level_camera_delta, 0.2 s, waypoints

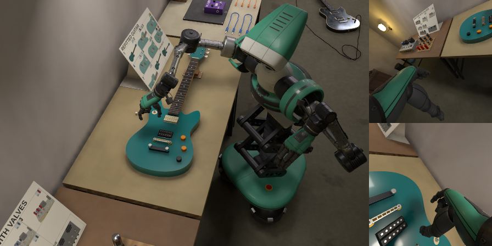R -198 1265 1209, -1 100 1, -98 -1 -20, 47, tips 15 5 124, 15 89 125, 6 44 74, -10 40 66, -21 39 59. L 369 1142 869, 0 100 0, 87 0 49, 96, tips 15 12 123, 21 -106 124, 4 -106 125, -13 -107 122, -28 -104 102. Base. Camera 1400, -2 74 68, 100 3 0

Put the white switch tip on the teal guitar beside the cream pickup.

R462499555500490499489t500508500i500489500m500500500r500500500l501499500 L499500501500500500500 B500500500
